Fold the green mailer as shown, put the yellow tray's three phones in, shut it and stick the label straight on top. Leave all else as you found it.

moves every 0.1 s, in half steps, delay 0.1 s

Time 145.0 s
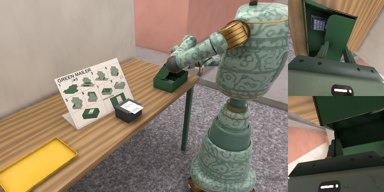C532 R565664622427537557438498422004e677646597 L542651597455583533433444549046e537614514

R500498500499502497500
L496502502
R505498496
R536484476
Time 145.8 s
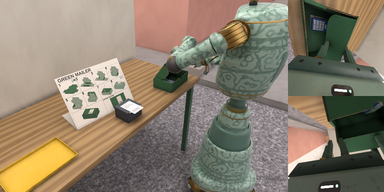C532 R579659619428538558437498422023e692643599 L542651597455583533433444549045e537615514

R501530578478490475507 L518522488502500504500
R482536577473486472500 L523530484506500506500
R480538576471486471508e464460606 L523536484508500510500
R483538575470486470500e460454603 L522538486508500510500
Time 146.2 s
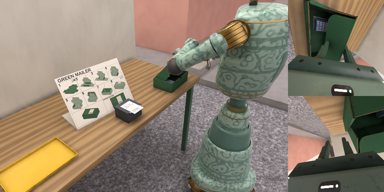C532 R580666636431557544444495418046e689637618 L546656595452580535435440547045e539619511

R484536571471486471500 L521540487506500506500
R490520544482492483500 L518538488503500502500
R497506515493496493500 L514534490
L512530489496500495500
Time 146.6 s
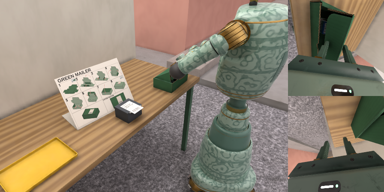C532 R577672647438573529449490415046e683631630 L550663592448576538438436545045e541623509

L511526491492500490511
R499500497 L511520491486500481500
L514518490482500473505
L515520488479500471500
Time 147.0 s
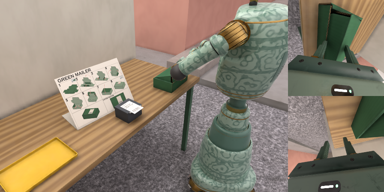C532 R577672647439574528449491414046e683631630 L552668590456584532432446549062e542623509

L515524488480500472500
L510528492485500480500
L508530496491500489500
L504526498496500495500
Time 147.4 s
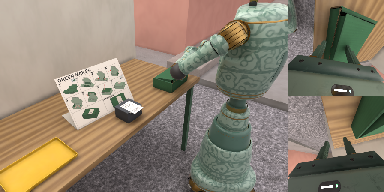C532 R577672647439574528449491414046e683631630 L555674588471593521425464555062e542623510

L501522498
hold
hold
L500502500
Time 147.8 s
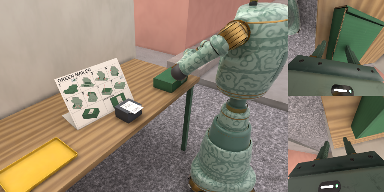C532 R577672647439574528449491414046e683631630 L555677588472594521424465555062e543624510

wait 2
L505476496
L505454486500500500497
L483460457506500506500
L459482424511500512494
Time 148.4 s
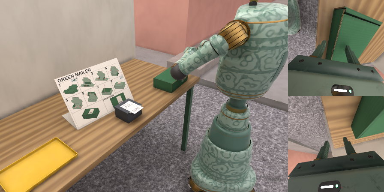C532 R577672647439574528449490414046e683631630 L555671586472594521424465555059e540622506

L446492408513502516500
L444494407512502518496e468478387
L444492407512502518500
L446492408513502516497
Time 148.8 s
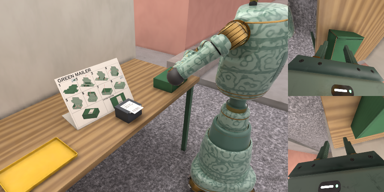C532 R577672647439574528449491414046e683631630 L544669567461587530430451552052e534618482

L446494408513500516500
L445494410513500516497
L443494409514502519500
L443492409514502519496
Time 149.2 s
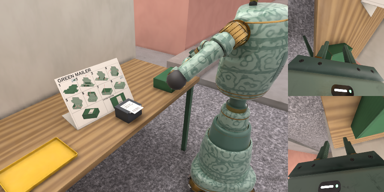C532 R577672647439574528449490414046e683631630 L532668548451578539438437547046e533608457

L446492408513502516500
L446492408513502516497
L445494410513502516500
L445494410515500517497
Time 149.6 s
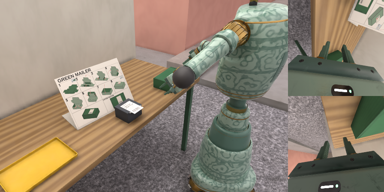C532 R577672647439574528449490414046e683631630 L519666528442567547447426541039e538593438

L445494410514500519500
L445492410512502518496
L443492409512502518500
L443492409515502517497
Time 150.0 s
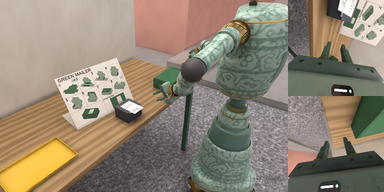C532 R577672647439574528449491414046e683631630 L506665506434552554459415533032e543581429

L445494410515502517500
L447494414513502516500
L460494437508500513500
L477496463506500509500
